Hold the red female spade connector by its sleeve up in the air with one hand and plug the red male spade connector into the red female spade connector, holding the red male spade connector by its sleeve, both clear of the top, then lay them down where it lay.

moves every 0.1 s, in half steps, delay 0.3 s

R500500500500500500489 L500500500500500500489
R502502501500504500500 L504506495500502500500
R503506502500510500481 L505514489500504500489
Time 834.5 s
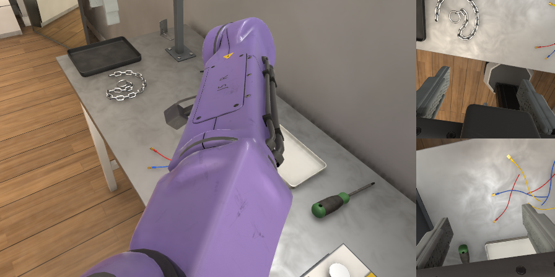C546 R512604335500600500444500583094e494540253 L443579424500600500556500417094e385515364

R507512508500524500500 L516530475500512500500
R512518511500540500489 L527548460500522500489
R515524513500558500500 L538564444500534500500
R518528516500570500489 L546576430500544500489
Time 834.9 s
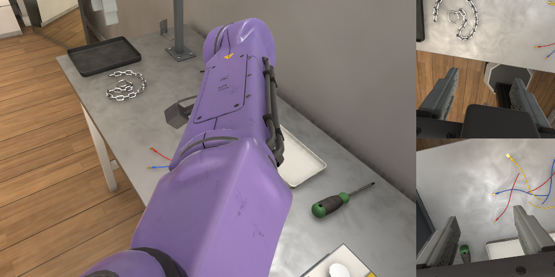C546 R512604335500600500447500585073e495540253 L444580423500600500555500416072e385515364

R518528516500578500500 L551580423500550500500
R518526516500580500489 L551580421500554500490
R518524516500580500500 L551578423500558500500
R518522516501580498500 L548576424500560500500
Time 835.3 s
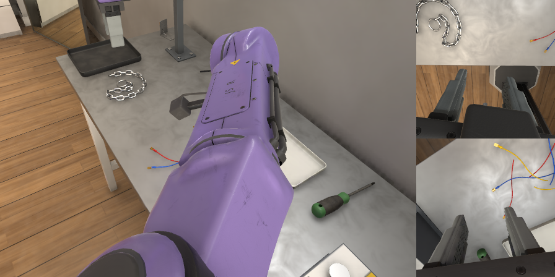C546 R515608338500600500479500598051e495542256 L451591413500600500537500407050e387515362

R517522515501580498500 L549576427498560499500
R517520515501580498500 L546578427498560499500
R515520513500580500500 L546580430500560497500
R517520515500580500500e499506522 L544582433500560497500
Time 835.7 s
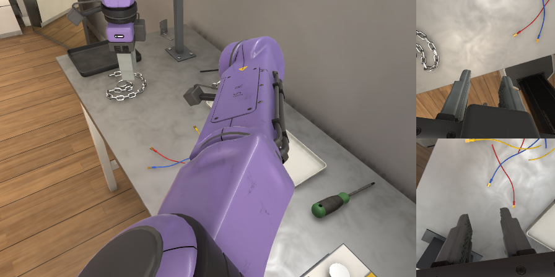C546 R518612340500600500526500596040e496544260 L459605400499600500503500400040e392517362

R515518513500580500500e497504520 L542588436500560500500
R515518513501580498500e497506520 L538594441500558500500
R512520514500580500500e499508519 L531594451500550500500
R514520515501580498500 L523588465500536497500
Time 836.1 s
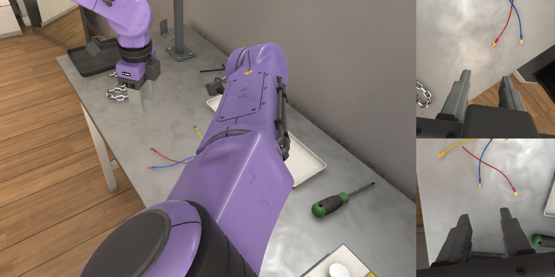C546 R520616343500600500568500573040e496546264 L467619388500600500467500406040e399520364

R515518513500580500500 L514570481500522497500
R513518512501580498500 L507552490
R513518512500582500500 L502528497
R513518512500582500500 L501512498500500500500
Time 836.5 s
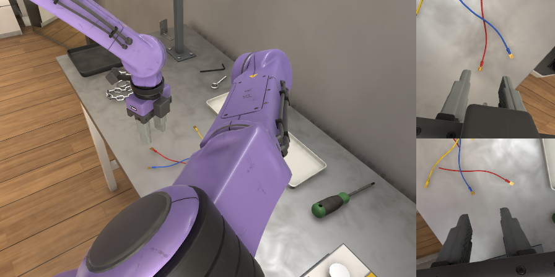C546 R523619345500600500594500533040e496547267 L473635380500600500442500419040e408526366

R513518512500580500500 L500502500
R513518512501580498500
R513520512501580498500 L499500502
R512520511500580500500
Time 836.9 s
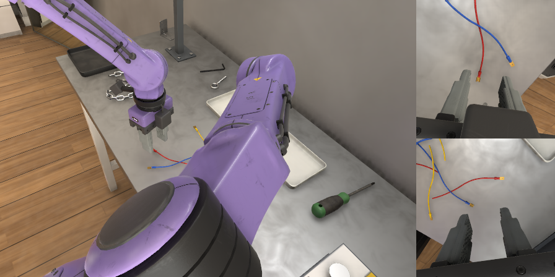C546 R525622347500600500599500484040e496549271 L473640379500600500440500420040e412529367

R512520511500580500500
R512520511500580500500
R513520512501580498500e495510521
R512522511500580500500e494510522
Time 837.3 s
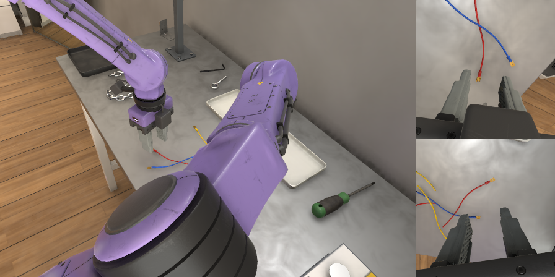C546 R528626349500600500580500441040e496552274 L473640379500600500440500420040e412529367

R513522509500580500500
R510524510500580500500
R510526510500580500500
R510528510500580500500
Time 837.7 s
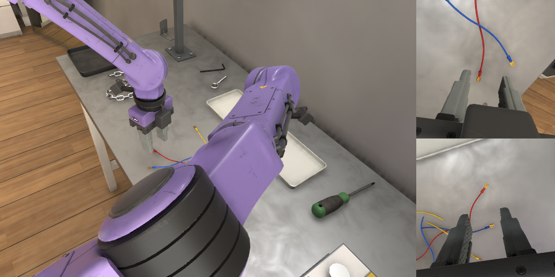C546 R530630351500600500544500410040e496554277 L473640379500600500440500420040e412529367

R509530509500574500500
R508528506501564498500
R505528504500544500500
R503528502
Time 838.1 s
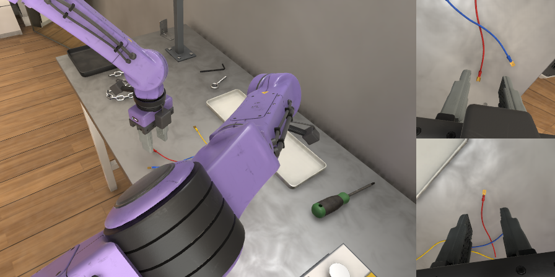C546 R532634353499600500497500400040e495557280 L473640379500600500440500420040e412529367

R503522502500508500500
hold
hold
hold
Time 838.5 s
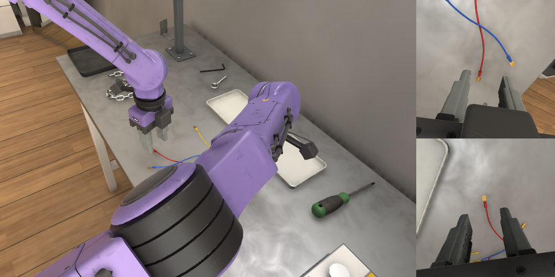C546 R533639354499600500472500404040e496560282 L473640379500600500440500420040e412529367

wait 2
R492510501 L501510506500502500500
R486522502500500500484 L502522511500506500483
R483536503 L501536513
R490542503500500500483 L500542510500504500479
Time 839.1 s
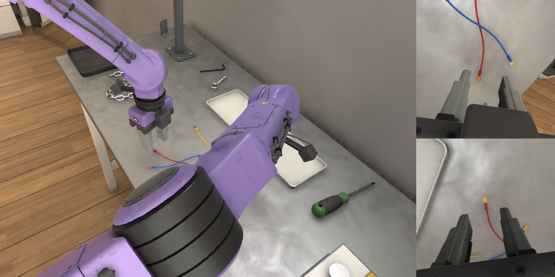C546 R533640354500600500472500404040e496561283 L473640379500600500440500420040e412529367

R493540502 L501540506
R497534500 L502534501
R500524500 L500524500
R500520500 L498518499
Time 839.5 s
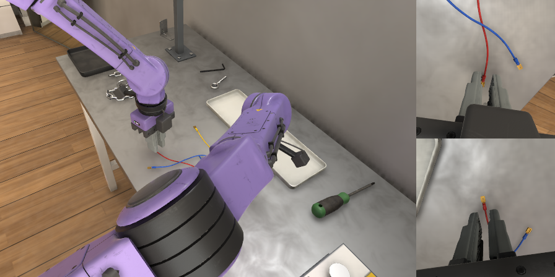C546 R531646355500600500472500404014e496563283 L473646381500600500438500422014e414532369

R500516500 L500514500
R500512500 L500514500
hold
hold
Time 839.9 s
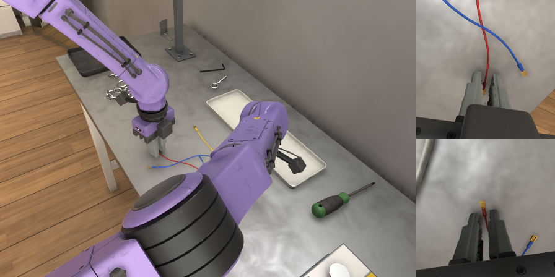C546 R530651355500600500472500404014e497565284 L473651381500600500438500422014e417534370

hold
hold
R500502500500500500486 L500504500500500500486
hold
hold
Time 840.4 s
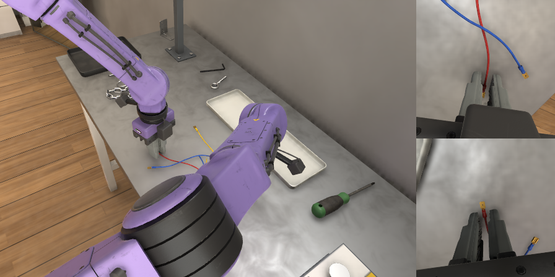C546 R530651355500600500472500404014e497566284 L473652381500600500438500422014e417535370

hold
hold
hold
L500494500500500503500
R500500500 L500482500504500505500
